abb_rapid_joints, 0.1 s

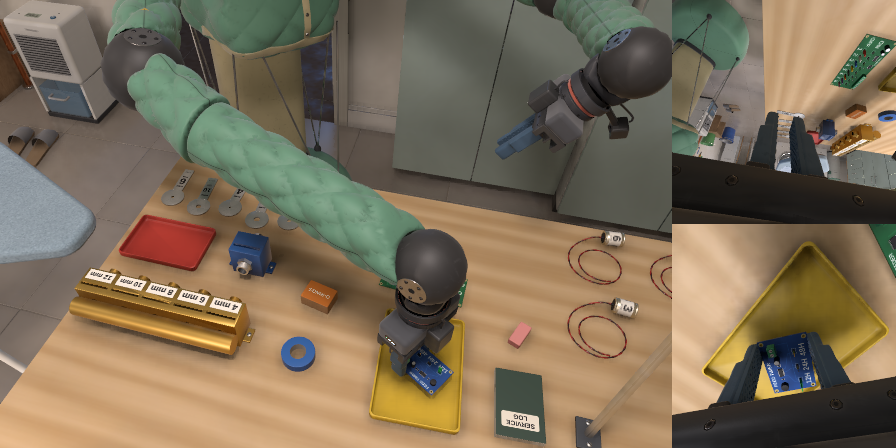R joints 92 20 -103 50 -81 81 -167, 1053 -178 833, 0 1 -100, -29 96 1, 49. L joints 82 27 -68 70 115 -104 -87, 884 80 1002, -43 -42 -80, 69 -72 1, 14. Torso joints 567. Camera 1345 -436 1524, -61 29 -74, 44 90 -1
T_ROB_R: MoveAbsJ [91.6,19.7,-103.0,49.9,-80.6,80.7,-167.5], vmax, fine, tool0;
T_ROB_R: g_MoveTo 48.9;
T_ROB_L: MoveAbsJ [82.2,26.7,-68.2,70.1,114.8,-104.4,-86.5], vmax, fine, tool0;
T_ROB_L: g_MoveTo 14.1;
Set_torso [567.0];

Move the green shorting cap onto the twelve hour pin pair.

T_ROB_R: MoveAbsJ [91.0,19.5,-103.3,49.9,-81.3,79.9,-167.2], vmax, fine, tool0;
T_ROB_R: g_MoveTo 39.1;
